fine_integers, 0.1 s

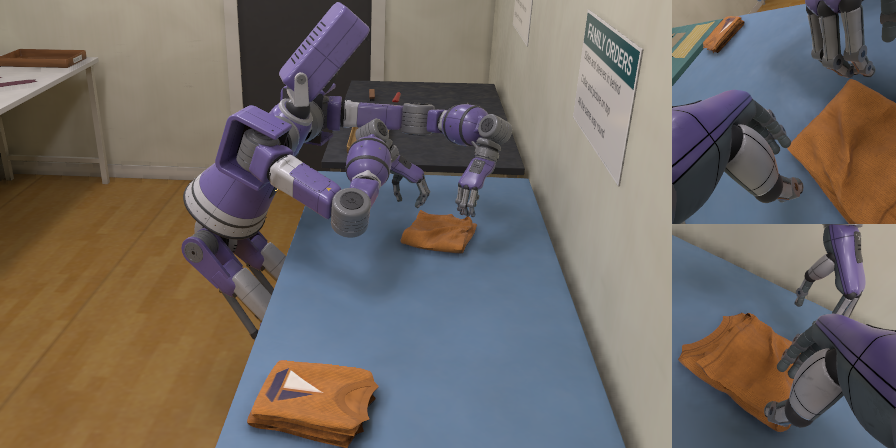R 430 40 923, -3 14 -99, 99 11 -2, 38, tips 15 20 124, 21 73 126, 4 74 125, -13 74 122. L 597 51 919, 2 11 -99, 29 95 11, 38, tips 15 -20 124, 21 -73 125, 4 -74 125, -13 -74 122. Base. Camera 913 -1797 1720, -33 85 -42, 93 36 0
43012,3966,92349,-20229,-22476,-1223,3842,1531,2009,12421,2093,7340,12558,375,7362,12522,-1275,7414,12154,59717,5117,91898,-4629,-31019,-1712,3835,1486,-2010,12439,2082,-7323,12519,380,-7366,12502,-1280,-7401,12203,0,0,0

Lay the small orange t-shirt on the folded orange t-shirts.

43153,3268,91751,-21868,-20724,-1101,3849,1523,2034,12419,2092,7419,12557,372,7355,12525,-1277,7402,12154,59570,4412,91298,-4752,-30929,-1726,3862,1492,-1952,12437,2085,-7316,12522,377,-7359,12506,-1283,-7390,12204,-9,-23,1
